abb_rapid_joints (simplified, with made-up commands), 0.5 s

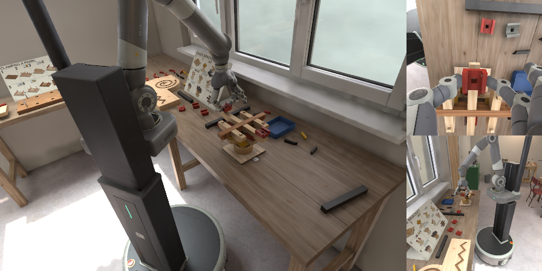R joints 17 10 -15 131 -9 45 -15, 392 -207 201, 1 -2 -100, 86 -51 2, 36, tips 0 -31 175, 30 95 176, 0 28 178, -30 95 177. Torso joints 794. Base. Camera -518 -621 754, 69 43 -58, 45 -89 -11
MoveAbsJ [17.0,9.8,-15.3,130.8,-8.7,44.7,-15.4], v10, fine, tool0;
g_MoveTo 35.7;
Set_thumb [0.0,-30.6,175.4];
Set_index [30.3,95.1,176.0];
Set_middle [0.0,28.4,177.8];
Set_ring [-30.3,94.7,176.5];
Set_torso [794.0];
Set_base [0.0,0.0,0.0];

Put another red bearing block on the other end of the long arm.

MoveAbsJ [17.6,11.2,-15.0,131.7,-6.4,41.6,-15.9], v30, fine, tool0;
g_MoveTo 21.2;
Set_thumb [0.0,-13.1,169.7];
Set_index [30.3,94.7,176.2];
Set_middle [0.0,1.4,167.9];
Set_ring [-30.3,94.4,176.7];
